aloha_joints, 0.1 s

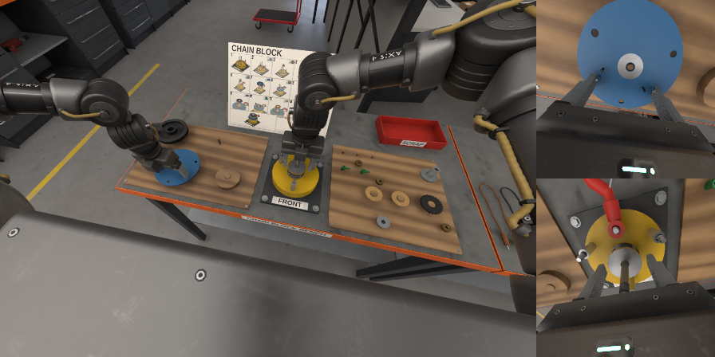R joints 103 -1 -114 96 -64 11 7, 483 -12 90, 0 0 -100, -2 -100 0, 70. L joints 102 64 -124 123 -65 -12 -36, 406 411 40, 9 0 -100, -3 -100 0, 96. Torso joints 796. Base. Camera 117 13 589, 51 10 -86, 19 -98 0
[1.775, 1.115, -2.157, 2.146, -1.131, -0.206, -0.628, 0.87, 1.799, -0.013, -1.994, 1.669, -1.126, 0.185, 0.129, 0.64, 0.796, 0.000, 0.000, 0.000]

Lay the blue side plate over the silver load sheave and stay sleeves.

[1.771, 1.117, -2.158, 2.143, -1.127, -0.209, -0.633, 0.73, 1.867, 0.001, -1.956, 1.688, -1.156, 0.249, 0.101, 0.64, 0.796, 0.000, 0.000, 0.000]
